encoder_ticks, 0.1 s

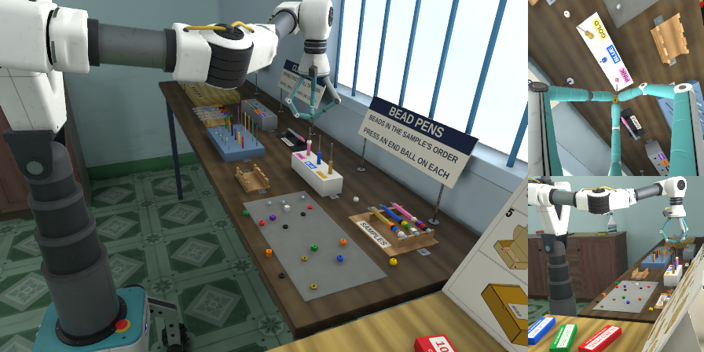R joints 81 -2 -72 59 70 -99 -71, 687 85 140, 0 0 -100, -62 78 0, 10, tips 0 -12 168, 9 5 167, -10 6 167. Torso joints 345. Base. Camera 332 -883 506, 19 87 -46, 98 -22 0
2971,2025,1230,2718,2845,917,1238,10,0,-12,168,9,5,167,-10,6,167,345,0,0,2048

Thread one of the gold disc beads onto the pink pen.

2965,2026,1228,2721,2842,920,1240,8,0,-10,167,8,5,167,-9,6,167,345,0,0,2048
